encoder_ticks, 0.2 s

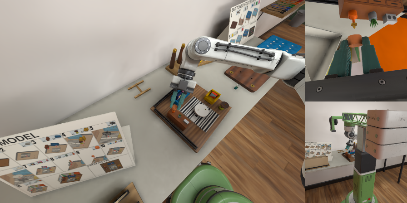R joints 87 72 -98 127 116 -87 -82, 608 -57 144, -38 61 -70, -84 -54 -1, 22. Torso joints 412. Base. Head -37 60. Camera 495 155 556, 40 -30 -87, -60 -80 0
3033,2870,930,3491,3371,1063,1119,22,412,0,0,2048,1625,2732

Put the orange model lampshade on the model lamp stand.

3037,2864,920,3489,3361,1063,1113,12,412,0,0,2048,1625,2732
